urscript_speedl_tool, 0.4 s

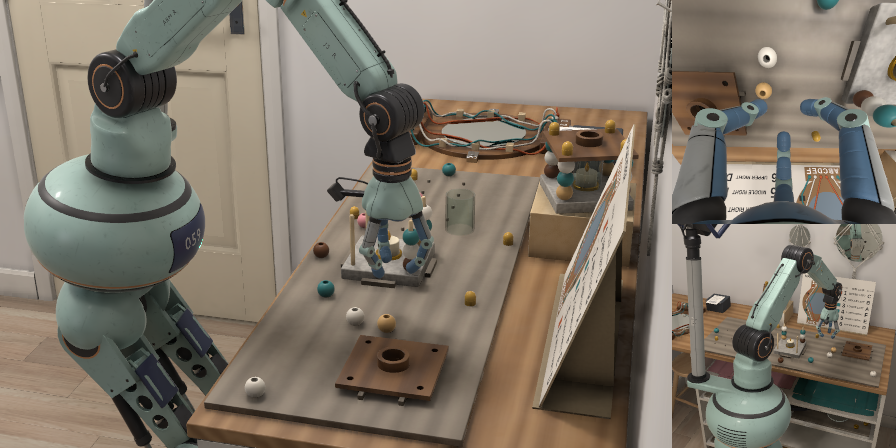R 66 744 1464, -1 100 0, 71 0 71, 44, tips 0 -30 146, 26 15 147, -26 15 146. Base. Camera 1640, -1 42 91, 100 3 0

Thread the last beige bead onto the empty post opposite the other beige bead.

speedl(in_tool([-0.040, -0.072, 0.086, -0.01, 0.01, 0.05]), a=5)
rq_move(176)
set_thumb([0.000, 0.000, 0.000])
set_index([0.000, 0.000, 0.000])
set_middle([0.000, 0.000, 0.000])
set_base([0.000, 0.000, 0.000])
